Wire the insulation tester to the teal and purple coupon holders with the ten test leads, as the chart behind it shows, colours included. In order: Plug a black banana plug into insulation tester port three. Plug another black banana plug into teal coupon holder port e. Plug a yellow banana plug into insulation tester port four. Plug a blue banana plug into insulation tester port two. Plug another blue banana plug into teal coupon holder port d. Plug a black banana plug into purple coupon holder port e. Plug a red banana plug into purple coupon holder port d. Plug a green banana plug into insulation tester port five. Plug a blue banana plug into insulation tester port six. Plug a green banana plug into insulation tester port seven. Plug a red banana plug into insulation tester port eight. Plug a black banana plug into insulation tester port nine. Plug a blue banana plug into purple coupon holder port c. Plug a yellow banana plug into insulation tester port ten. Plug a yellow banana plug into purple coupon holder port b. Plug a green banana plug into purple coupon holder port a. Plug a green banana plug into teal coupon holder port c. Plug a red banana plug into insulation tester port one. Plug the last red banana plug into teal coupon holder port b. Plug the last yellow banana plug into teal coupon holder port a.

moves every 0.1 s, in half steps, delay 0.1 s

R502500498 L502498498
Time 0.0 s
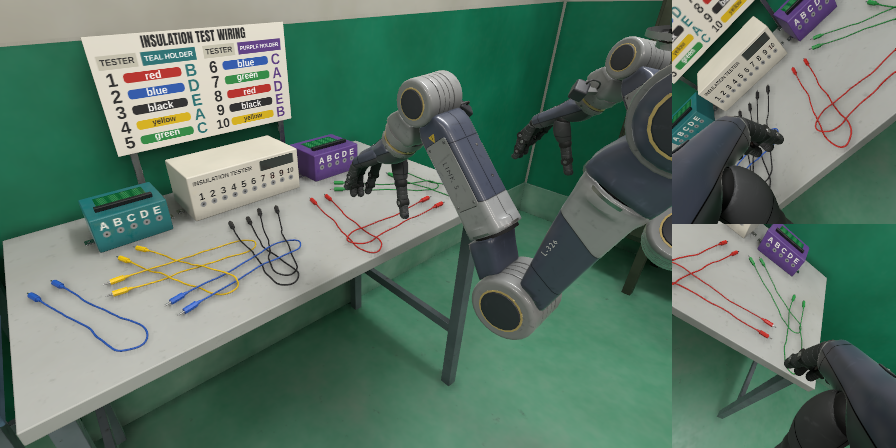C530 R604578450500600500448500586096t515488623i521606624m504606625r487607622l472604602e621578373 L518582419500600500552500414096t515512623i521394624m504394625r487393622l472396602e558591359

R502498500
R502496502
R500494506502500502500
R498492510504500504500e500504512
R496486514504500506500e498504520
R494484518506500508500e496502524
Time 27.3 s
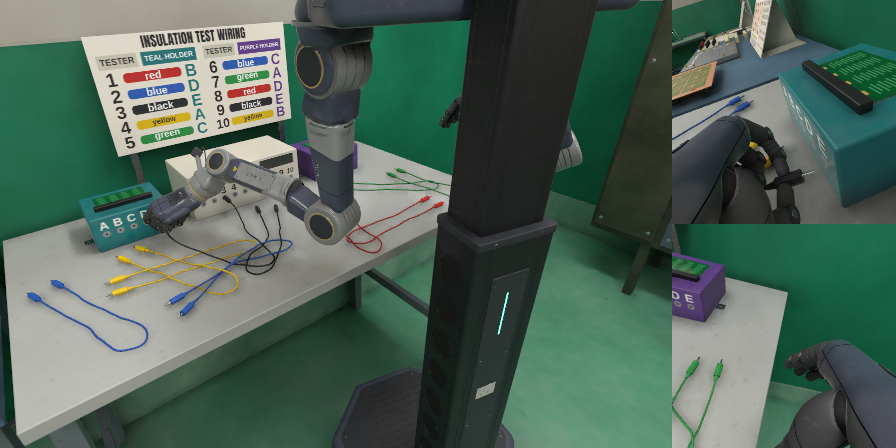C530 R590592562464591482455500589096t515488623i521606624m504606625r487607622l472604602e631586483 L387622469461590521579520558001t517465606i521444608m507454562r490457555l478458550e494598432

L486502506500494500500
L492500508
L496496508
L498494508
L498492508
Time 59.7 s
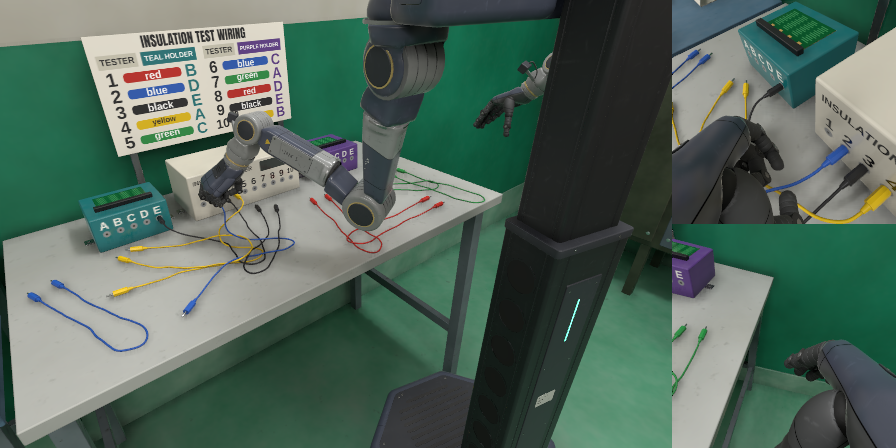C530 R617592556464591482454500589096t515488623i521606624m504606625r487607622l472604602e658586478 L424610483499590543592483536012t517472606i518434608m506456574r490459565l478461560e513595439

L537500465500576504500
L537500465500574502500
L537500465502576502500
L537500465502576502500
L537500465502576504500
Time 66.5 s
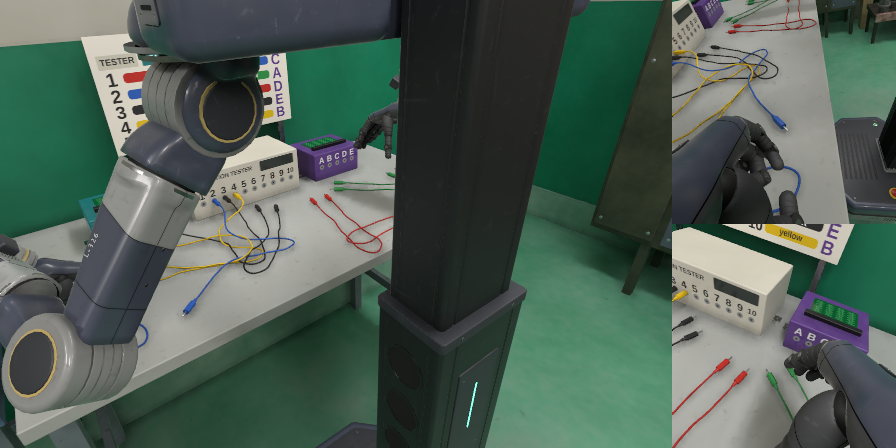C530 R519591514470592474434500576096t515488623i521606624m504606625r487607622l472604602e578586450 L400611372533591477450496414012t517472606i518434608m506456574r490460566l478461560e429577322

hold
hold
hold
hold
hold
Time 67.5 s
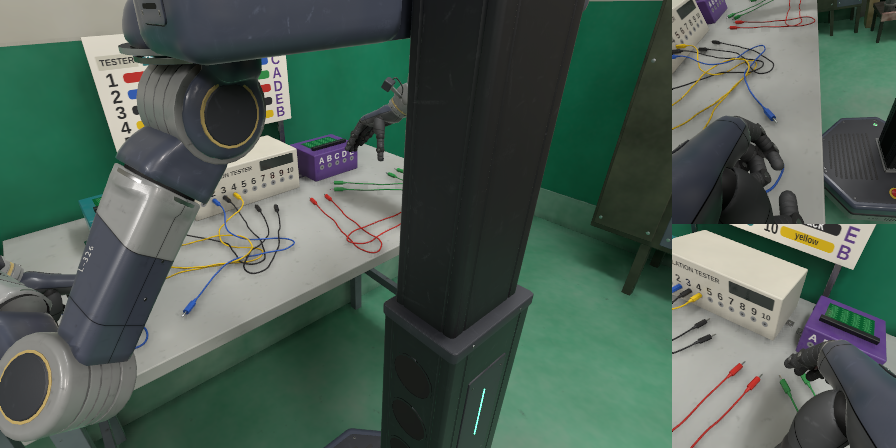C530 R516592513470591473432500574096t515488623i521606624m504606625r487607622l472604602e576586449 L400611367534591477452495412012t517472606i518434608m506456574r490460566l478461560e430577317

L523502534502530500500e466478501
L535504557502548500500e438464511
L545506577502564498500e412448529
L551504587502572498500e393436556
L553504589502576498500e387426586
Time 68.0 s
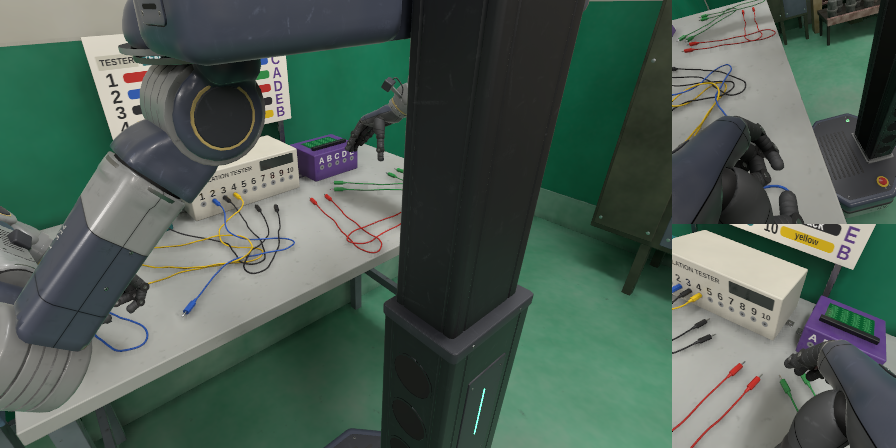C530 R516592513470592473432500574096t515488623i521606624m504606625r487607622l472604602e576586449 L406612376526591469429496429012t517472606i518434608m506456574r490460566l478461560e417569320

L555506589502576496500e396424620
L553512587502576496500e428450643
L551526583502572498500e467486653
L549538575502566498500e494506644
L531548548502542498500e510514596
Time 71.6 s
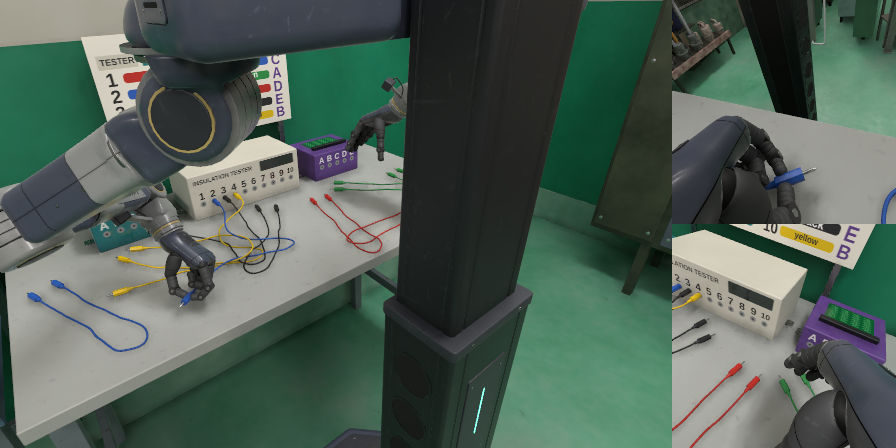C530 R516592513470591473432500574096t515488623i521606624m504606625r487607622l472604602e576586449 L422625404493591460401499515000t518465606i520443608m506456568r490460560l479460555e396558360

L476470530500430504500i498509495m500500497r500499497l500499498
L475478532498424504500t502488493i500511493m500500497l500499498e503502458
L475478532498424504500t503486492i501513492m500499498e503500458
L475480532498424506500m500499498r499499499l500499499e509504456
L477482532498424506500l500499499e513508456
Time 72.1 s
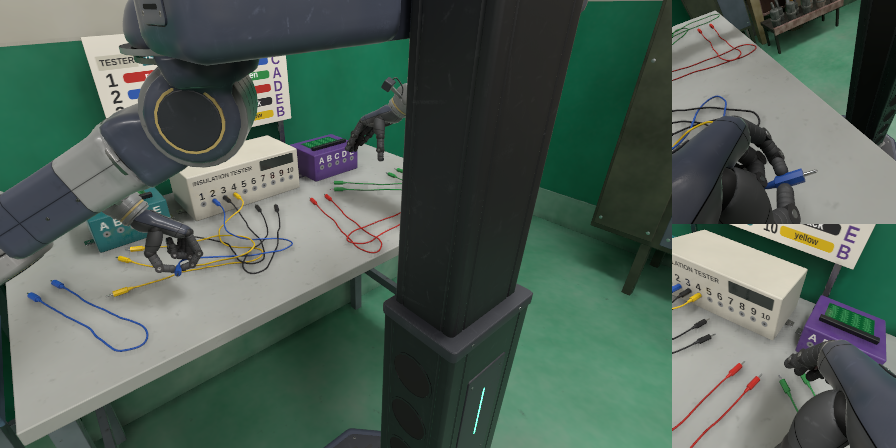C530 R516592513470591473432500574096t515488623i521606624m504606625r487607622l472604602e576586449 L417615413515591462412495453000t517465606i519444607m506456563r490459557l479459552e396557349

L476484530496426504500t502484491i503515491r499498499e513508456
L476488530496426502500t502486493i503513493e515510458
L476492530496424502500t502490495i502509495e517510460
L476494530496424502500i502510495e517508464
L476496530494424502500t502487493i503512493
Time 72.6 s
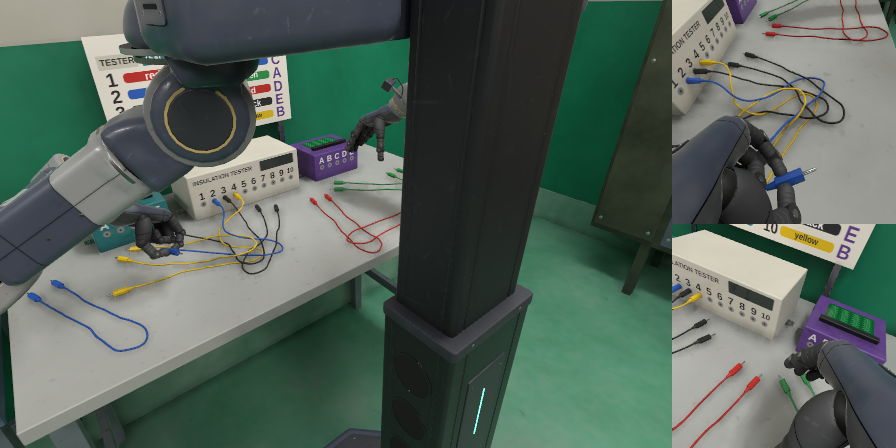C530 R516592513470591473432500574096t515488623i521606624m504606625r487607622l472604602e576586449 L410611423535591477466489407001t518465606i519444607m506455562r490457556l478458551e400559337

L476498530494424502500t501489494i501510494
L478500528496424500500t502487493i503512493
L478500528496424498500t502485491i503514491
L478500530494424498500t502483490i503516490
L480498530494424498500t502481488i504517488
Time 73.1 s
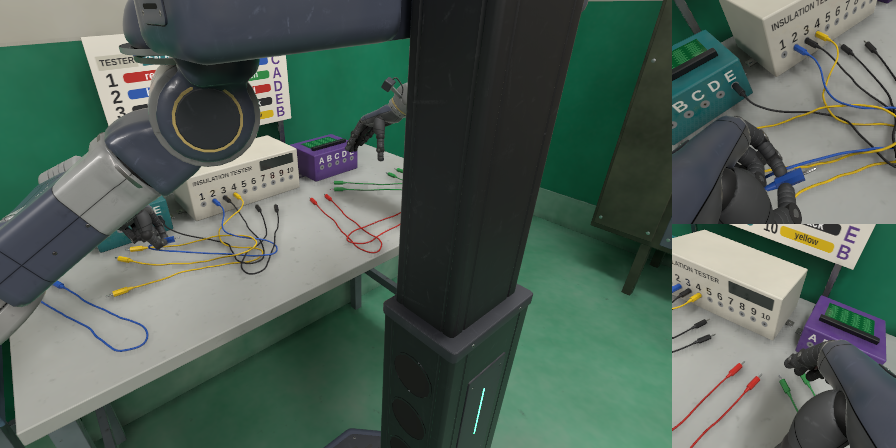C530 R516592513470591473432500574096t515488623i521606624m504606625r487607622l472604602e576586449 L404611433543590501536484408001t518465606i519444607m506455562r489457556l478458551e405562330

L480500530496424496500t503479487i504519487
L478500530498424496500e509530534
L480502530498422496500e509534546
L481502532496422496500e509536560
L481502532498424496500e509532572
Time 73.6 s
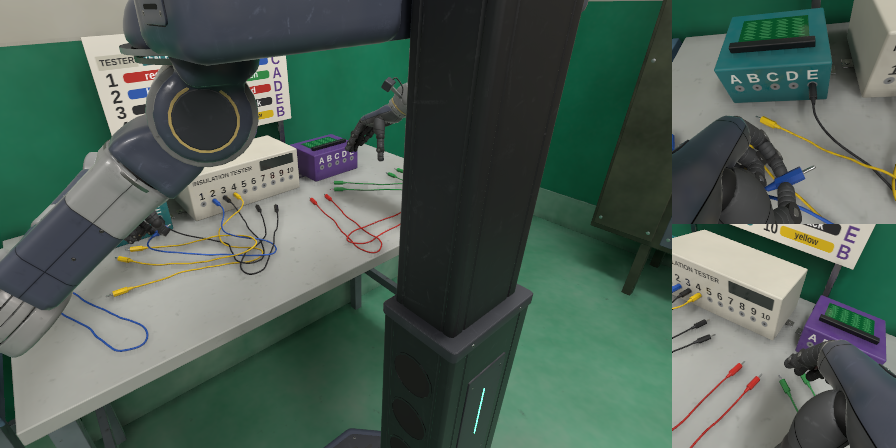C530 R516592513470591473432500574096t515488623i521606624m504606625r487607622l472604602e576586449 L398611442536589528587479455000t519465606i519444607m506455562r489457556l478458551e407569337

L481504532498424496500e507526578
L480506530500422494500e505518584
L481504532500422494500e503510588
L481506534502426496500e504500592
L479512538502430496500e504494592
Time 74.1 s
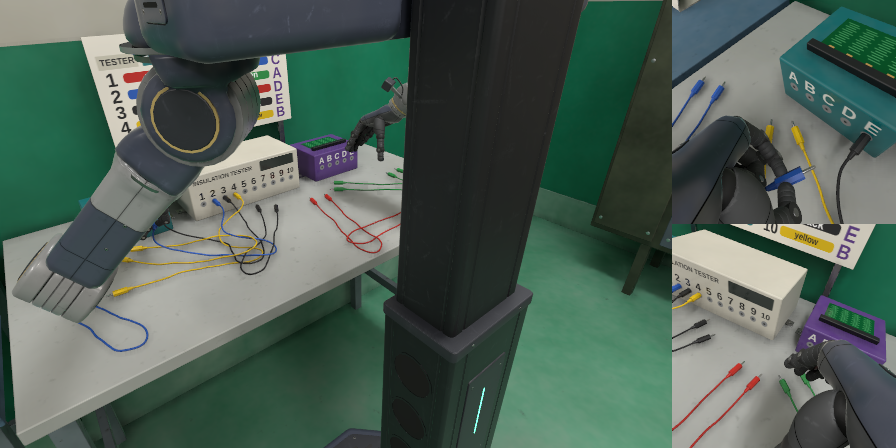C530 R516592513470591473432500574096t515488623i521606624m504606625r487607622l472604602e576586449 L391612452513588546593473525000t519465606i519444607m506455562r489457556l478458551e409575359

L471526542502450498500e503490578
L469540543502474498500e505488560
L471538534500490500500
L478530526
L488516512
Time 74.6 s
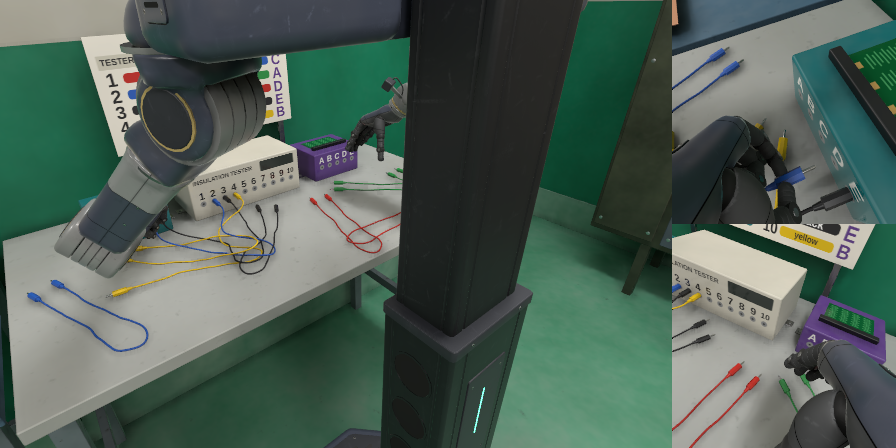C530 R516592513470591473432500574096t515488623i521606624m504606625r487607622l472604602e576586449 L383620464497588548576471558000t519465606i519444608m506455562r489457556l478458551e410573377

hold
L502498498502500500500t502481488i504518487
Lt501485492i503514491m500499499r500499499l500499499
L500498498t501490495i502510494
Lt501491495i502509495
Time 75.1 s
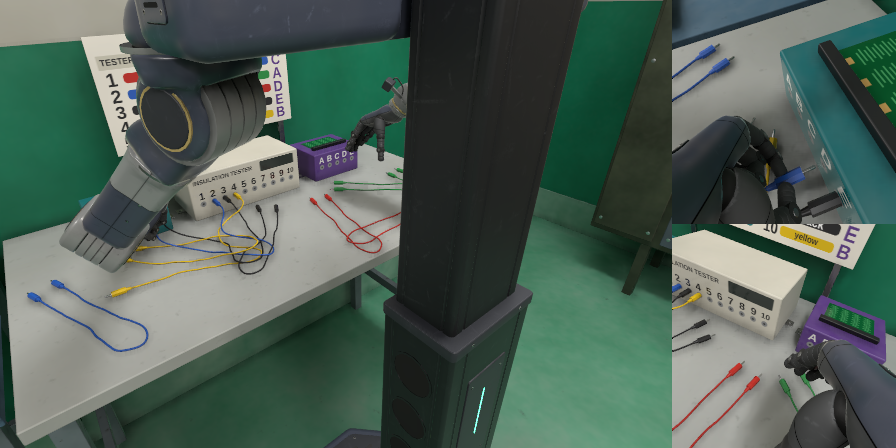C530 R516592513470591473432500574096t515488623i521606624m504606625r487607622l472604602e576586449 L382622466497587549576471558000t519465606i519444608m506455562r490457556l478458551e410572379

L498500504
L496502508500502500500m500501501
L494500508
L492498506
L492496506
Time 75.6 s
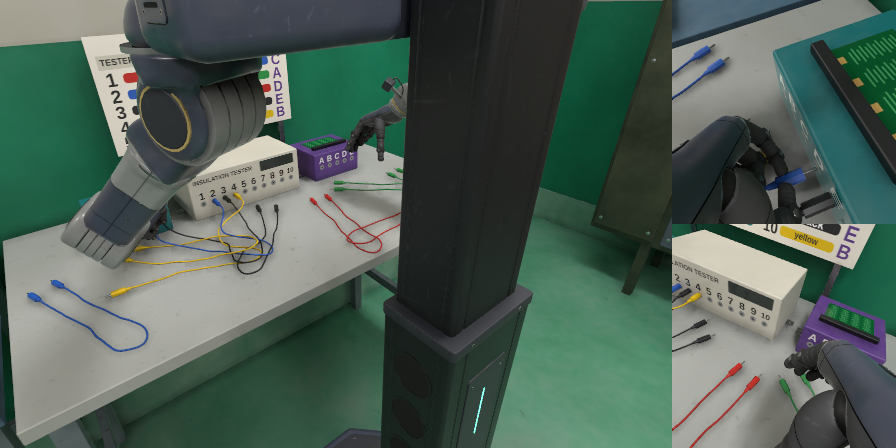C530 R516592513470591473432500574096t515488623i521606624m504606625r487607622l472604602e576586449 L381623468497587548577471557001t519465606i520444608m506455562r490456555l478457550e410572381

L492494508502500500500t501490495i501511494r500500501l501501501
L494494506t501487493i501513492
L496494504t502485492i502515490
L498496502t502483490i502517488
Lt503481489i503518487
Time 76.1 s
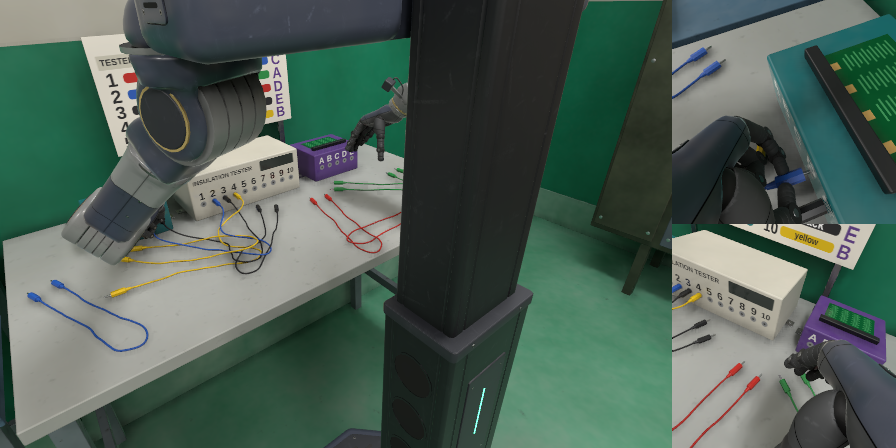C530 R516592513470591473432500574096t515488623i521606624m504606625r487607622l472604602e576586449 L379622469497587549576470557001t518465606i520443608m506455562r490456556l478458551e410571382

Lt503479487i504519486
hold
L496496504500498500500
L492494510
L490492514500496502500
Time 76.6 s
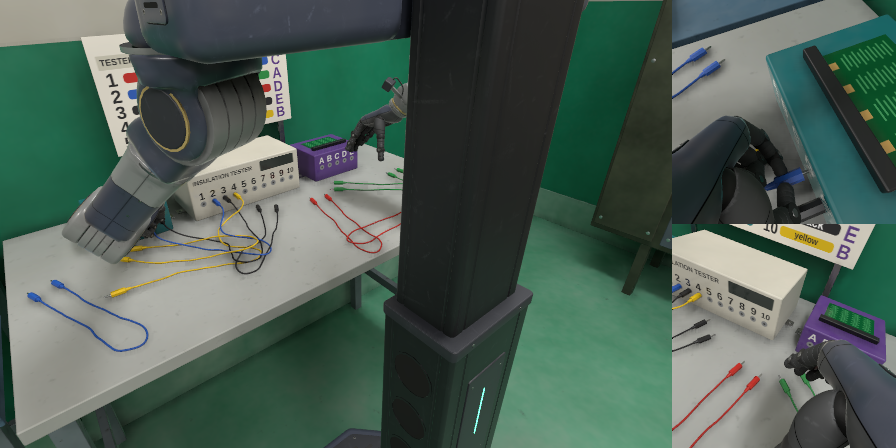C530 R516592513470591473432500574096t515488623i521606624m504606625r487607622l472604602e576586449 L379622469497587549576470557000t518465606i519444608m506455562r490456556l478458551e410570383

L490492516502494502500
L488494518
L488494518
L490494514
L488494516
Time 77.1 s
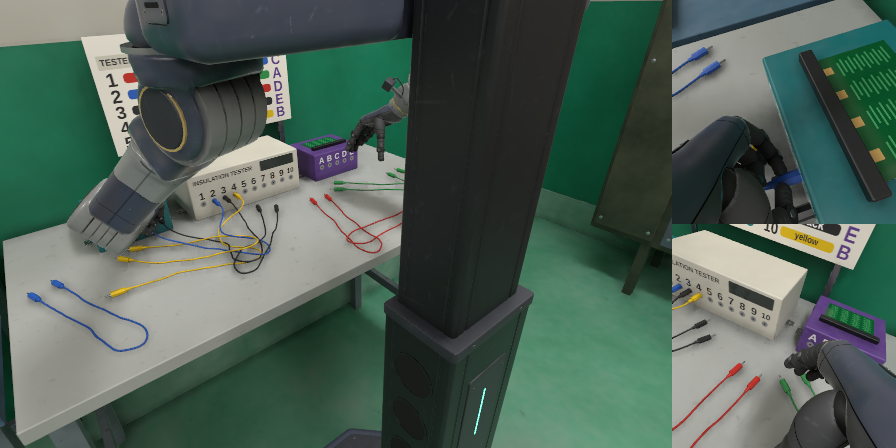C530 R516592513470591473432500574096t515488623i521606624m504606625r487607622l472604602e576586449 L378622471495587548574471561000t516464605i519443608m506455562r490456556l478458551e411569386

hold
L490494512
L494494506502504500500
L500496500502508500500
L502496496500508502500
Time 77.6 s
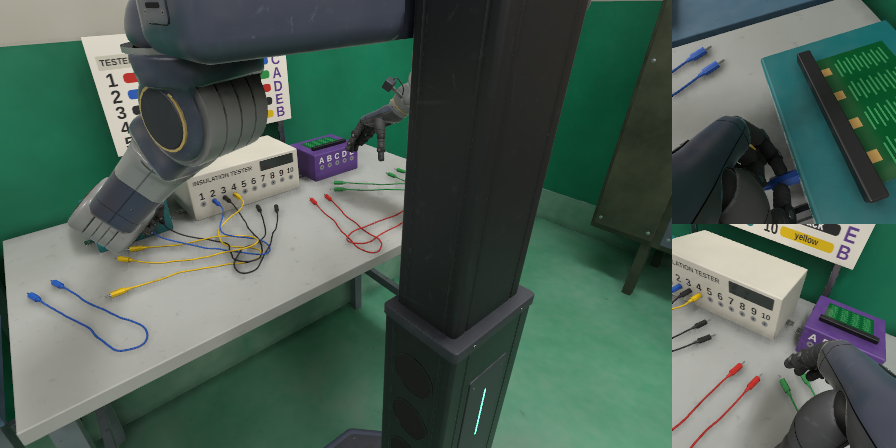C530 R516592513470591473432500574096t515488623i521606624m504606625r487607622l472604602e576586449 L378622471496587549574470560000t515464605i519443608m506455562r490456556l478458551e411569386

L504498494500506502500e494498490
L504498494
hold
hold
Rm500499500
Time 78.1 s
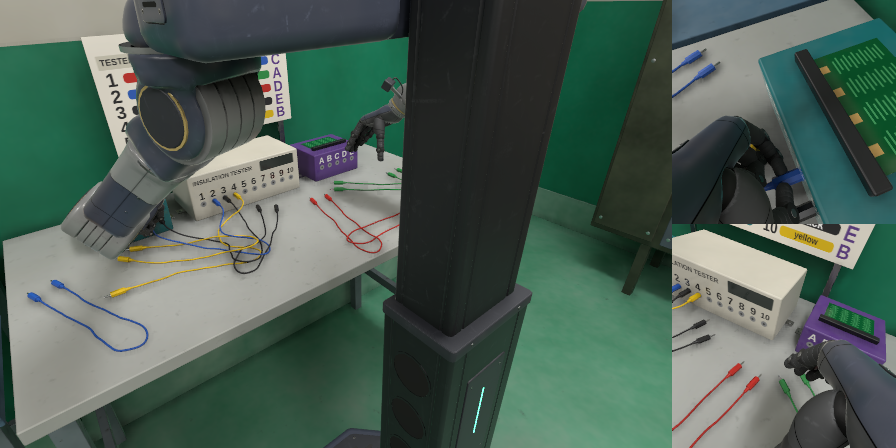C530 R516592514470591473432500574096t515488623i521606624m504606625r487607622l472604602e576586449 L378622471497587549577471557000t517464605i519443608m506455562r490456556l478458551e410569384

Ri498500500m500485500r500492501l500499501
Ri496500500m500453485r500462496l502480507
Ri495500500m501445465r502437471l505448498
Rm502457453r502446450l507437471
Ri498500500m502482464r502472451l505458452 Lt502480487i504520485
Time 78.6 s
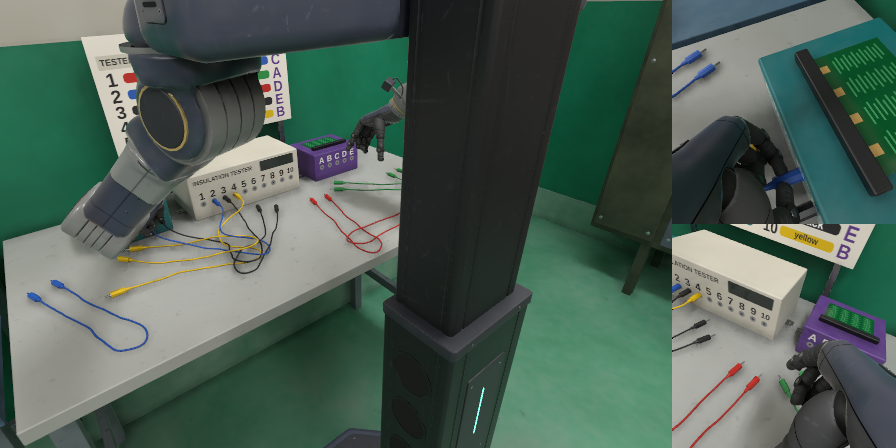C530 R516592513470591473432500574077t515488623i517605624m505554602r488554607l475567607e576586448 L378622471497587549577471557000t517464605i519443608m506455562r490456556l478458551e410569383

Rr501495472
Rm501499494l500500482
Rr500501497
Rt500508501i500492501l501500498 Lt501489494i502511493
Rt500512501i500489501r500500499 Lt501500500i500501500
